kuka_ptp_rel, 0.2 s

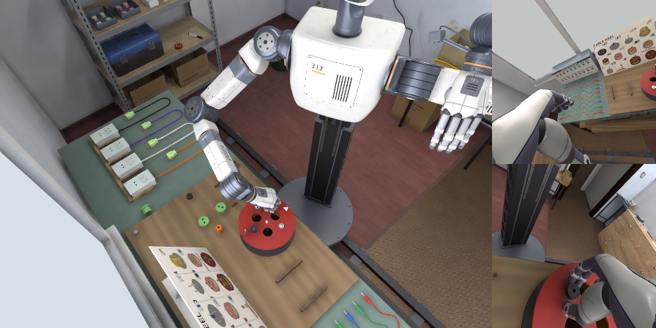R joints 41 37 -66 96 88 -77 -81, 393 -102 102, 1 0 -100, -60 80 -1, 28, tips 15 25 124, 24 68 125, 6 68 125, -10 40 66, -21 39 59. L joints 129 88 -58 143 119 -110 60, 250 300 568, 0 0 -100, -100 0 0, 96, tips 15 12 123, 21 -106 124, 4 -106 125, -13 -107 122, -28 -104 102. Torso joints 826. Base. Camera 908 164 1177, -49 -32 -81, -46 89 -7

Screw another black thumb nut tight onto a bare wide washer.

R: PTP_REL {A1 4.65, A2 -5.67, A3 -4.32, A4 -5.89, A5 1.00, A6 -11.49, A7 -16.71}
R: GRIP(20.5)
R: SET_thumb({thumb_x 0.8, thumb_y 0.9, thumb_z 0.0})
R: SET_index({index_x 0.0, index_y -1.0, index_z 0.0})
R: SET_middle({middle_x 0.0, middle_y -1.1, middle_z 0.1})
L: PTP_REL {A1 0.02, A2 -0.05, A3 0.02, A4 0.01, A5 0.04, A6 -0.02, A7 0.06}
